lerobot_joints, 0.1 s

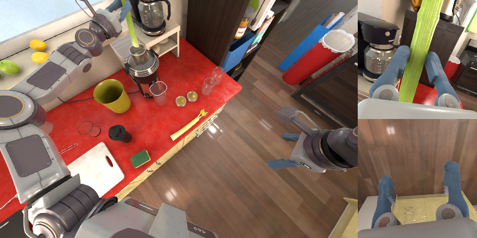R joints 168 29 42 107 70 -57 80, 337 -217 432, 8 4 -100, 95 -31 7, 72. L joints 124 51 39 67 -23 2 118, 641 369 505, 96 -22 16, -22 -97 0, 22. Torso joints 662. Base. Camera 213 18 759, 34 12 -93, 33 -94 0
{"right_j1.pos": 167.6, "right_j2.pos": 29.1, "right_j3.pos": 41.5, "right_j4.pos": 107.0, "right_j5.pos": 69.6, "right_j6.pos": -56.7, "right_j7.pos": 79.9, "right_grip.pos": 100, "left_j1.pos": 123.8, "left_j2.pos": 51.0, "left_j3.pos": 39.2, "left_j4.pos": 67.2, "left_j5.pos": -23.0, "left_j6.pos": 2.1, "left_j7.pos": 117.7, "left_grip.pos": 31, "t1.pos": 661.8, "forward.pos": 0.0, "left.pos": 0.0, "turn_left.pos": 0.0}

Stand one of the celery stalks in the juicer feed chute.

{"right_j1.pos": 167.6, "right_j2.pos": 29.1, "right_j3.pos": 41.5, "right_j4.pos": 107.0, "right_j5.pos": 69.6, "right_j6.pos": -56.7, "right_j7.pos": 79.9, "right_grip.pos": 100, "left_j1.pos": 120.0, "left_j2.pos": 50.8, "left_j3.pos": 39.3, "left_j4.pos": 66.5, "left_j5.pos": -26.1, "left_j6.pos": 3.2, "left_j7.pos": 117.1, "left_grip.pos": 18, "t1.pos": 661.8, "forward.pos": -0.1, "left.pos": 0.0, "turn_left.pos": 0.0}
